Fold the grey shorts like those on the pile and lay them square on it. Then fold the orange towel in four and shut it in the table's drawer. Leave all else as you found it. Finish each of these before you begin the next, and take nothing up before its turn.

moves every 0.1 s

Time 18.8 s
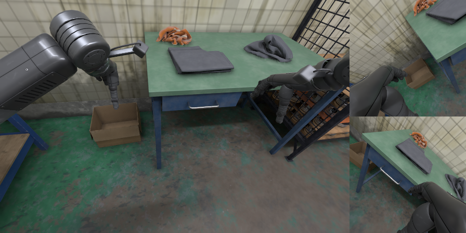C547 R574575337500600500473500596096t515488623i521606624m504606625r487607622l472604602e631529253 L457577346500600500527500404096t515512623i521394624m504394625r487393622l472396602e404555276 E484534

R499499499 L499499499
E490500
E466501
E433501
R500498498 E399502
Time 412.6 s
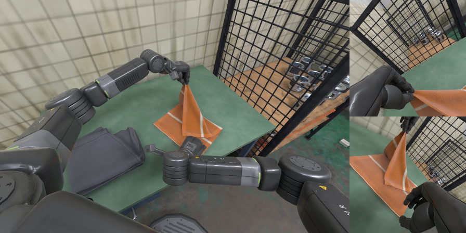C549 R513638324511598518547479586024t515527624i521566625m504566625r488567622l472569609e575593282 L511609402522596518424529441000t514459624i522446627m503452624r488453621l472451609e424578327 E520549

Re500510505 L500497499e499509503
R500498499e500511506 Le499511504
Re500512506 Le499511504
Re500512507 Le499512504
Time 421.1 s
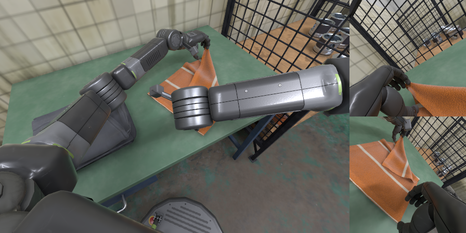C555 R517601318502600503555496583048t515515624i521579625m504579625r488578622l473581609e578537287 L527603416534588532435547440050t515485624i521420625m504421625r487421622l473419609e446576326 E520549

Li499493501
Li499495501
Li499494500
Li499493500
Li499493500
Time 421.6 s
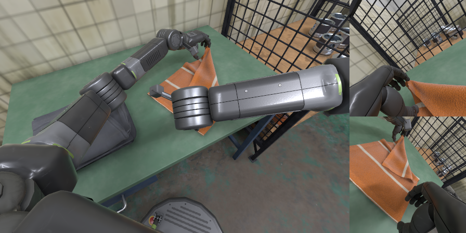C555 R517601318502600503555496583048t515515624i521579625m504579625r488578622l473581609e578537287 L527603416534588532435547440057t515485624i521409627m505417626r487421622l473419609e446576326 E520549

Li500495500
Li500495499
Li500493499
Li500494499
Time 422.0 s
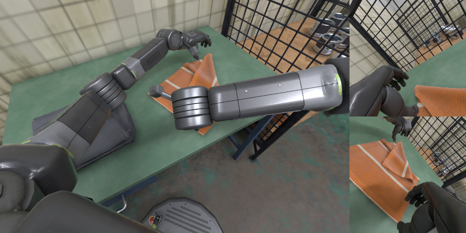C555 R517601318502600503555496583048t515515624i521579625m504579625r488578622l473581609e578537287 L527603416534588532435547440061t515485624i521402626m505418626r487421622l473419609e446576326 E520549

hold
Li500496499
L500495498i500506500m499504499
L498489497499500501500i500511500
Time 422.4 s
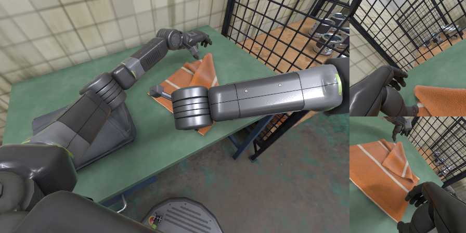C555 R517601318502600503555496583048t515515624i521579625m504579625r488578622l473581609e578537287 L527602415534588532435547440062t515485624i521398625m505418626r487421622l473419609e445576326 E520549

L493482494498500503500i500512500
L486477488496499504500i500510500
L478479483496499505500i500512500
L474483479496500504500i500512500
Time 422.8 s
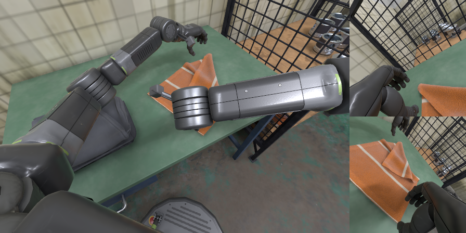C555 R517601318502600503555496583048t515515624i521579625m504579625r488578622l473581609e578537287 L519594411529592528433540437052t515485624i520416626m504421625r487421622l473419609e439573326 E520549

L472490477496500504500t500491499i500502500m500503500
L472494477495500505500t500499500i501501500m500501500
L473497476494500506500t500497500i500503500m500501500
L474500475494500506500t500504501i500504500m500499501
